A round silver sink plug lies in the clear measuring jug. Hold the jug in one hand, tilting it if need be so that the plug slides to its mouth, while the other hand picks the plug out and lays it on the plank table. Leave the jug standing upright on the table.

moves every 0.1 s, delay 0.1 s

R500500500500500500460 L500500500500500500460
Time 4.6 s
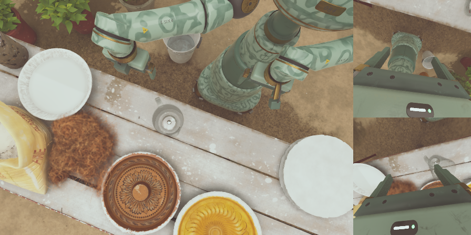C584 R469648305501600500593499464110e536599331 L569661295500600500407499536110e638609316

R500500500500500500460 L502503496501500502460
R500499500500500500460 L504507489501499506460
R501499500500500500462 L506511482501498509466
L508513478502497510500
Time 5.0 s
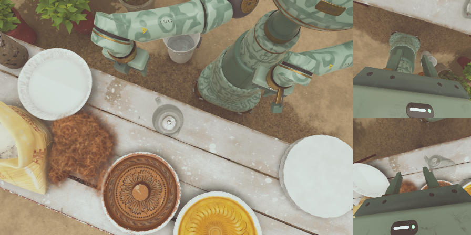C584 R469648305501600500593499464040e536599331 L569664292494600501406494535038e641609314

L508512479502498509500
L505509484502498508500
L503506491501499505500
hold
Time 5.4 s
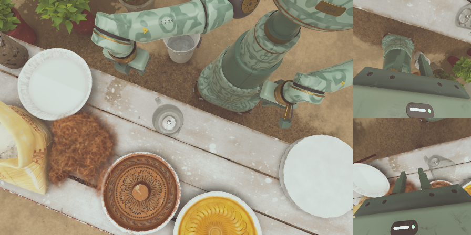C584 R469648305501600500593499464032e536599331 L572668284482598504407481531036e649609310

L500500500
hold
hold
hold
R498500501502498502500
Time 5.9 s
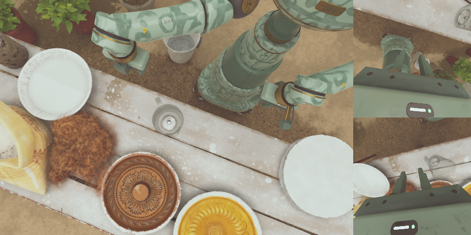C584 R469648305501600500593499464032e536599331 L572669284481598504407481531036e650609309

R496501501505495504500e499502504
R495501501508492506500e498504507
R493502501511488509500e499506509
R491502501515485512500e499507511
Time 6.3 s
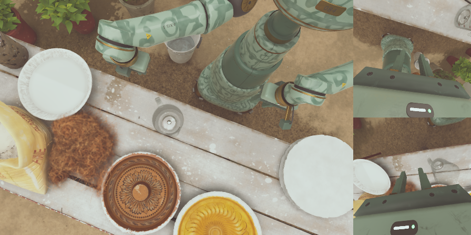C584 R467649305494599509596508473032e536599332 L572669284481598504407481531036e650609309

R492503500517482514500e499508513
R492503498519479516500e499509516
R493503496521476518500e499509518
R497504493522473519500e500510520
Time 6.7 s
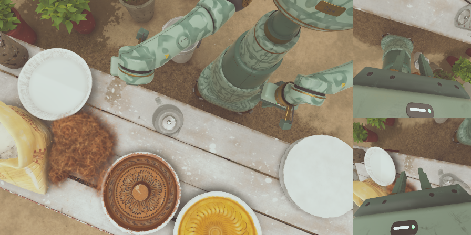C584 R463650305467590529594533507032e535603338 L572669284481598504407481531036e650609309

R501506490522470520500e500510522
R507510487522467520500e501510524
R514513485522465519500e501510525
R521517485522464518500e501509526
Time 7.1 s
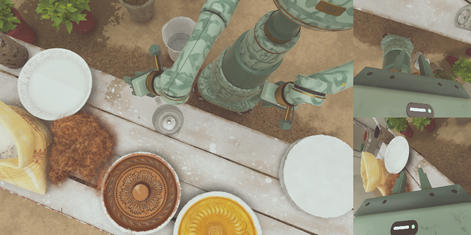C584 R464653300428563531566546560032e535607347 L572669284481598504407481531036e650609309

R528521487521464517500e501508526
R534525490519465515500e501507526
R539528494518466512500e501506526
R541529498517467510500e501505525
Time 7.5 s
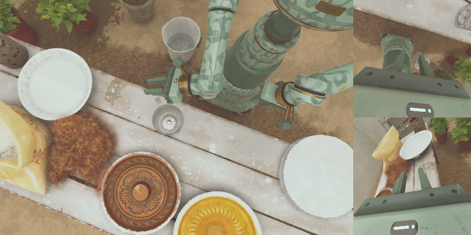C584 R477663295407536502514531594032e535610358 L572669284481598504407481531036e650609309

R540529502514470508500e501504522
R537527505512474506500e501503519
R531523507510479504500e500502516
R525519508508484503500e500501513
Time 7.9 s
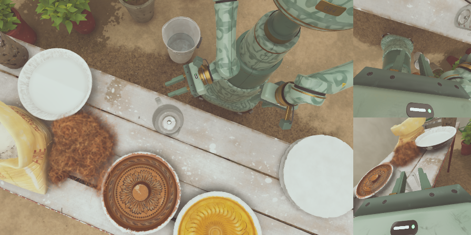C584 R493675296409528469470509595032e536612367 L572669284481598504407481531036e650609309

R517512506505489502500e500501508
R509506503503495500500
hold
R501500500500500500500
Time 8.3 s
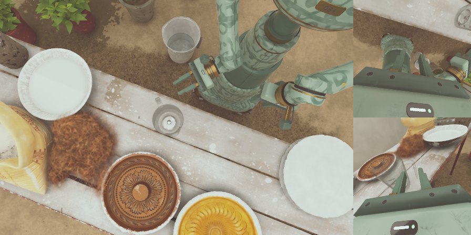C584 R500680298413529459458502591032e536612371 L572669284481598504407481531036e650609309

hold
hold
R499499500
Re498503504 L500499500
R500499500e497507508 Le501507499
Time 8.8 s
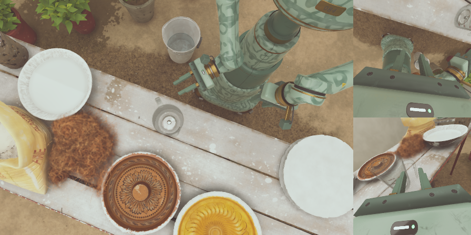C584 R500679298413529459458502591032e536612371 L572669284481598504407481531036e650609309

Re497511511 Le502511500
Re497514513 Le501514500
Re496516514 L500499501e500517500
R500499500e496518515 Le500519500
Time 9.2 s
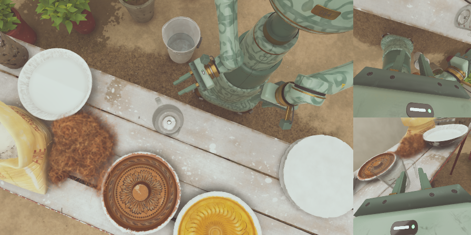C584 R500679298413529459458502591032e535617375 L572669284481598504407481532036e650613309

Re497519514 Le499520500
Re498519513 Le498520500
Re498518512 Le498519499
Re498516510 Le497518499
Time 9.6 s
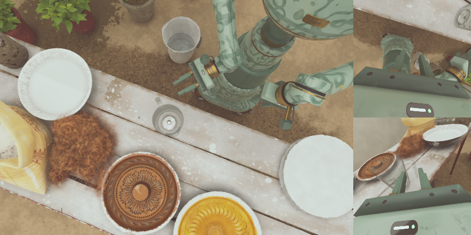C584 R500679298413529459458502591032e534625381 L572669284481598504407481531036e650622309

Re499514508 L500500500e497515500
Re499511506 Le497512500
R500500500e499508504 L500501500e498509500
Re500505502 Le499505500
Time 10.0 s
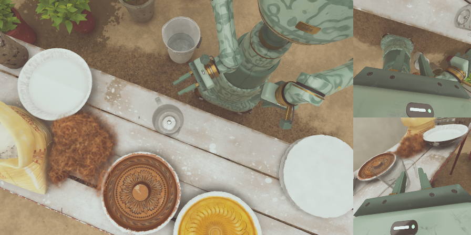C584 R500679298413529459458502591032e533631384 L572669284481598504407481531036e649629309

hold
hold
R494508498500499500500
R488517496501498500500
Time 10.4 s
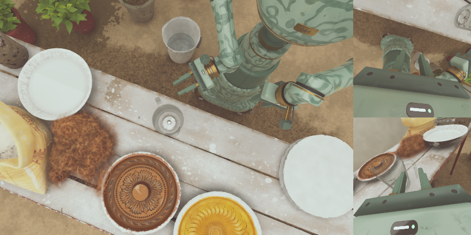C584 R500679298413529459458502591032e533632385 L572669284481598504407481531036e648630309

R481526494502498500500
R476530493502497500500
R473527491
R473522489501498499500
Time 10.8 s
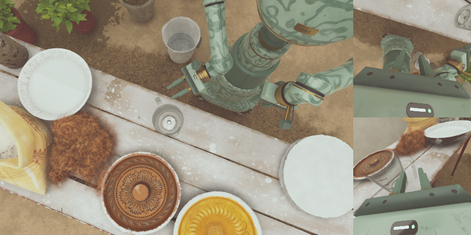C584 R492689295415529457455500589032e529632378 L572669284481598504407481531036e648630309

R475516488
R477511488
R482507490
R488504494
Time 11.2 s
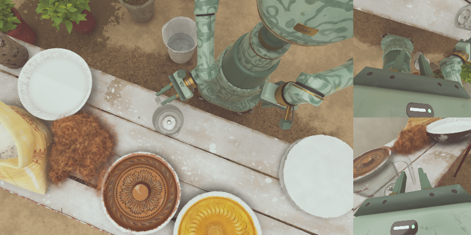C584 R481697290415530456454500589032e525631368 L572669284481598504407481532036e648630309

R493502497
R497501499
hold
hold
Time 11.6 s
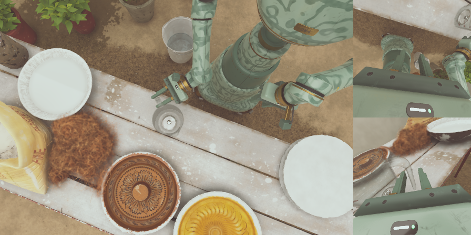C584 R477698288416530456454500589032e524631365 L572669284481598504407481531036e648630309

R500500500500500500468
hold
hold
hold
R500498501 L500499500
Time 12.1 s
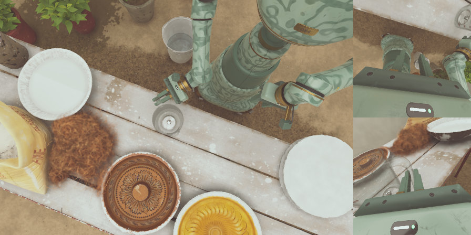C584 R477698288416530456454501589009e524631365 L572669284481598504407481531036e648630309

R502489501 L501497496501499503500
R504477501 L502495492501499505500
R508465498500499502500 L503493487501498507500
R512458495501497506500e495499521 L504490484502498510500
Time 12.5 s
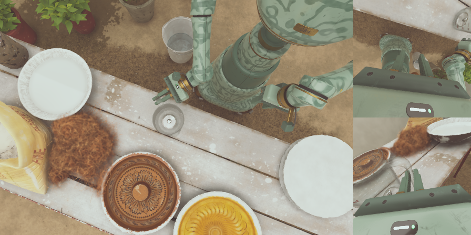C584 R478693289416531456454499589010e523631370 L573668282478597505408477530036e650630308

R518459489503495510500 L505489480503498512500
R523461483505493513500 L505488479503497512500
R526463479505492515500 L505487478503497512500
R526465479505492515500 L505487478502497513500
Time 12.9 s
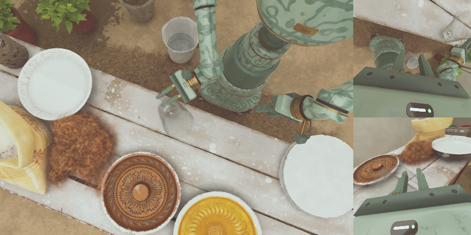C584 R485676284416523452448488585025e524631375 L574663274462592507411461526036e656630305

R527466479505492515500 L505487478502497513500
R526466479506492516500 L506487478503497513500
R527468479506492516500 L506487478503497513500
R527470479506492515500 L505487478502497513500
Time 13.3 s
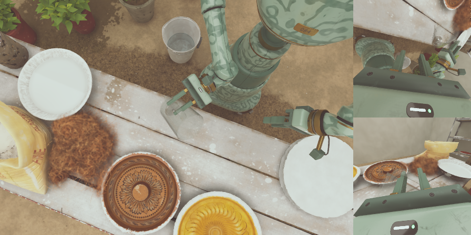C584 R496662275418509443444468576029e528632373 L577658264445583509420444520036e662629303

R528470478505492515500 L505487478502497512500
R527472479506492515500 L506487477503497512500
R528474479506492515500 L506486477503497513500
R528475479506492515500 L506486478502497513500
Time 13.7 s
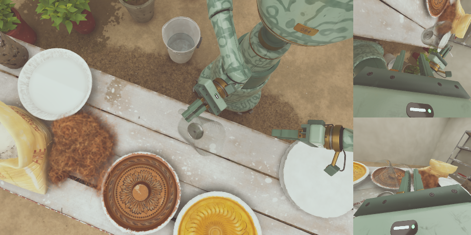C584 R508649266425497434445448565009e532633370 L579652254430571509431429514036e665627301

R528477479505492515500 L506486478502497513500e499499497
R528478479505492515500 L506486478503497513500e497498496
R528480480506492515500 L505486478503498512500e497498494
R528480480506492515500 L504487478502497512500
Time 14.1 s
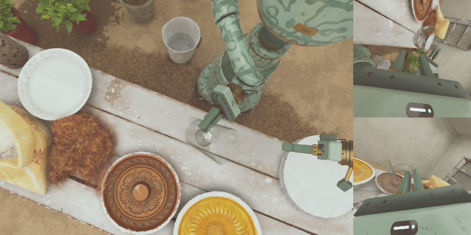C584 R520639256434488426453430554009e535633365 L582646244417555509445417508036e666627300

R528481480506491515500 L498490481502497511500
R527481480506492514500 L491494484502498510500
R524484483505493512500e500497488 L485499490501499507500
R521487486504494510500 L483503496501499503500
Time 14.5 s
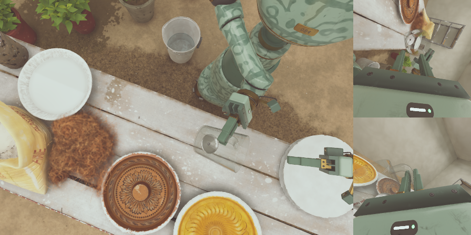C584 R532631247447483417464416541009e537632361 L581642236409540508460408504036e662626296

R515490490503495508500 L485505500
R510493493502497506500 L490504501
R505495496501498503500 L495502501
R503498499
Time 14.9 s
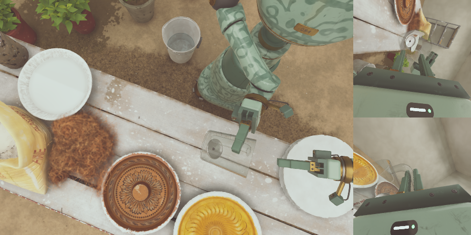C584 R539627242455481413473410534009e537631357 L575643235408538508463407502036e657625296

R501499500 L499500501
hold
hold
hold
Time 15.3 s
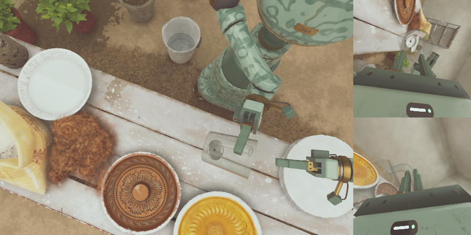C584 R540627242456481412473410533009e537631357 L574644235408538507462407502036e656625296

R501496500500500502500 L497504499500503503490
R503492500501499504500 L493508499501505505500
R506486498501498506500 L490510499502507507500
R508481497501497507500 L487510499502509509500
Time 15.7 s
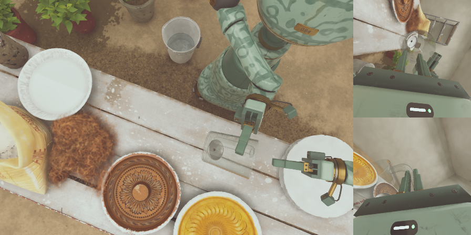C584 R541625241457481412476408532009e537631357 L572646234406533512467406503026e654625294

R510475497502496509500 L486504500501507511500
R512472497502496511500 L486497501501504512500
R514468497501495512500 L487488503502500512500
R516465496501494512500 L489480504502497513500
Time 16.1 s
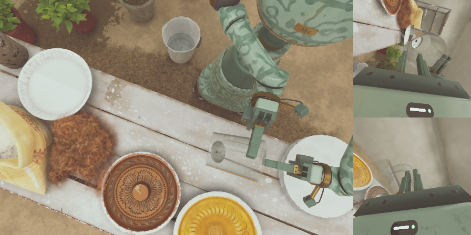C584 R546614240465478409488405528009e537631357 L566647234404516521484401503026e646620288

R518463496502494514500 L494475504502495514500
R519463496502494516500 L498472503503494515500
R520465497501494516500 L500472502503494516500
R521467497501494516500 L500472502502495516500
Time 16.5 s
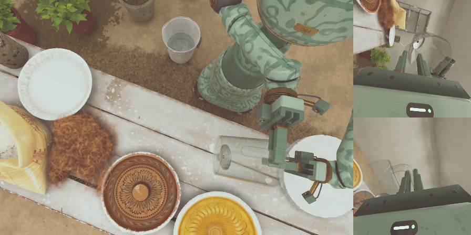C584 R553599238478476406506403524009e537631355 L564636236401495514505400499026e644623293

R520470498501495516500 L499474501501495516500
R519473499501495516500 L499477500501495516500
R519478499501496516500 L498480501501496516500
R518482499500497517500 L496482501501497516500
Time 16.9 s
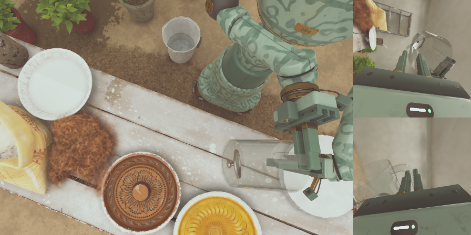C584 R562587236491474404526406522009e534629348 L563625236405471507529404498026e640625298

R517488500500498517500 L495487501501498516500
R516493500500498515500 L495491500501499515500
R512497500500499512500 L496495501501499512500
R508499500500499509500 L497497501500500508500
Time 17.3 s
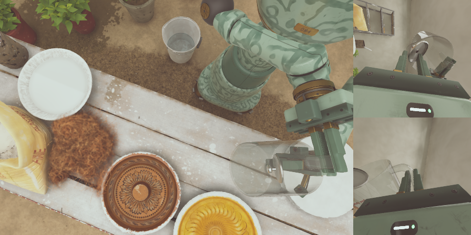C584 R569582236499474403546414523009e529626343 L561620236413450503550413498026e634623298

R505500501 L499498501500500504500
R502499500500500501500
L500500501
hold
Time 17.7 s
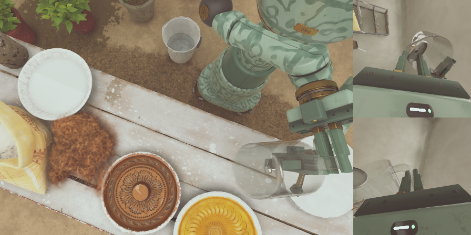C584 R571583236501475403551417522009e528625341 L561620236416445503555416498026e632621296

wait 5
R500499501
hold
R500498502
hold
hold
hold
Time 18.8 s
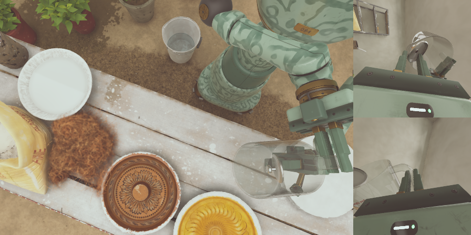C584 R570582236501474403551417522009e528625341 L561620236416445503555416498026e632622296

R495498501500500494500 L503501500500500494500
R489498501500500488500 L505502500499500488500
R487498501499500486500 L506502500499500485500
R487499501499500486500 L506502501499500485500
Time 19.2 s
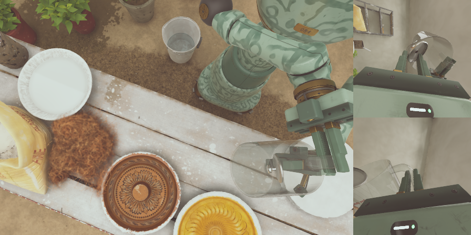C584 R568582236499475403543413522009e529626342 L562621236412453503547412498026e635624298

R487500501499500485500 L507503500500500486500
R487500501499500486500 L507502500500500486500
R490501501500501489500 L505501500499500489500e510503503
R493500501500501492500 L504500500499500493500e505502501
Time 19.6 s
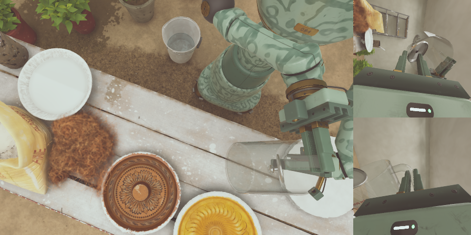C584 R562582236494474404523406524009e530627345 L565622236404474504526403499026e642627301

R496500501500500496500 L502497499500500496500
L502494497
L502492496
L502491495
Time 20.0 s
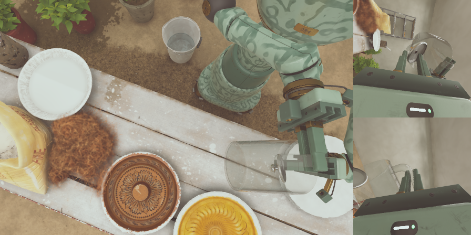C584 R560583237491475404516404524009e531628346 L566621235402481504519402499026e644627301

L501492496
L501493497
hold
L501498500
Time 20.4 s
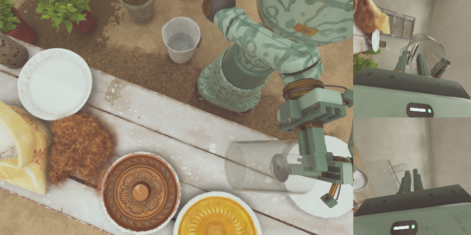C584 R560583237491475404516404524009e531628346 L566618233402481504519402499026e644626299

hold
hold
L500500500500500500474
hold
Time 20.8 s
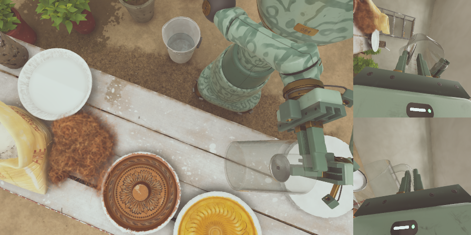C584 R560583237491475404516404524009e531628346 L567617233402481504519402499026e645626299

hold
hold
L501499501
L510499500
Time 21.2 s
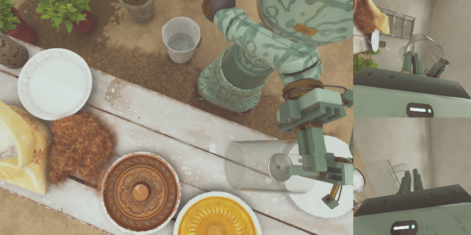C584 R560583237491475404517404523009e531628346 L567617233402481504519402499006e644626299

L520498499
L527499499
L529500500
L524501500
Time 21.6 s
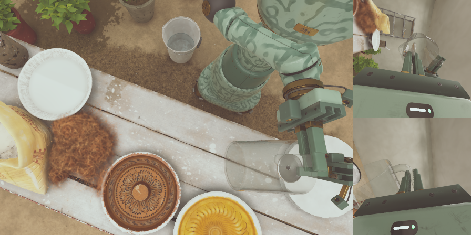C584 R560583237491475404516404524009e531628346 L574617232402481504519402499006e650627300

L517501500
L509500500
hold
hold
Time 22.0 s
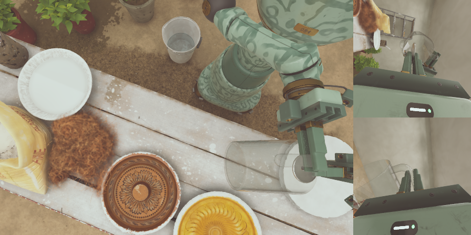C584 R560583237491475404517404524009e531628346 L582618232402481504519402499006e655628300

hold
hold
R495504504498501497500 L499504501498501497500
R489510507497502494500 L499509502495502494500
R482516511495504491500 L499514504491503491500
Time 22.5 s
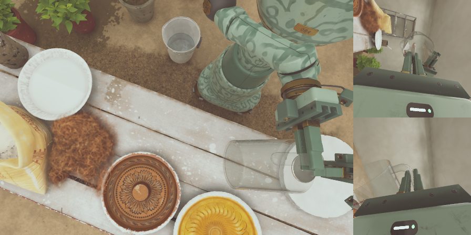C584 R559584238490474404514404525009e532628347 L582619232401484505516401501006e655627300

R478521514494505488500 L499519504489504488500
R475524515493505486500 L499521504489505486500e503496493
R474525515493506486500 L499521504489505486500
R473525516493506485500 L499521504488505486500
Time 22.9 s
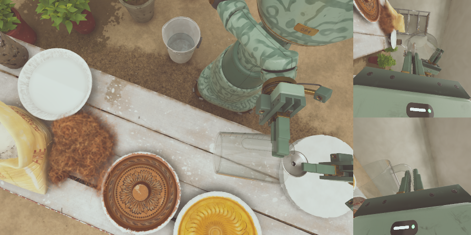C584 R549594243478468408498406533009e536632358 L581627234401503512499401516006e657626297

R473526516493506485500 L500521503488505486500
R473525516493506486500 L500521504488505486500
R474526516493506485500 L500521503488504486500
R473527516493505485500 L501521503488504486500
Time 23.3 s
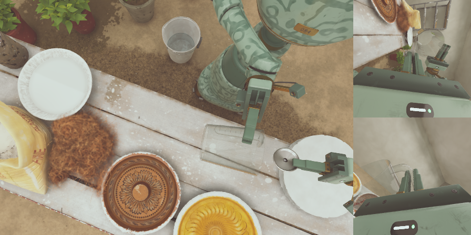C584 R537605250463465414482412544009e534633365 L581637235405526517481408535006e658625294

R473526516493505485500 L501520503488505486500
R473527516493506485500 L501521502488505486500
R474528516493506486500 L500521502488505486500
R474528516493506486500 L501521502488504486500e496501501
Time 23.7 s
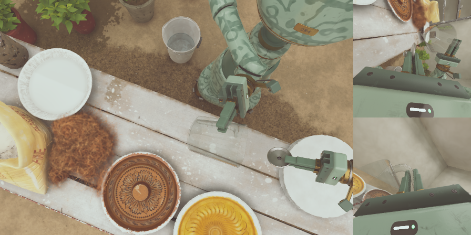C584 R526617257449465421467423555009e531633370 L581646236414548516466422552006e659624293

R473529517493506485500 L501521502488504486500e495501502
R473529517494506485500 L501521502489505486500e496501501
R474529516494506485500 L502520501489505486500
R474531516493506485500 L502521501488504486500
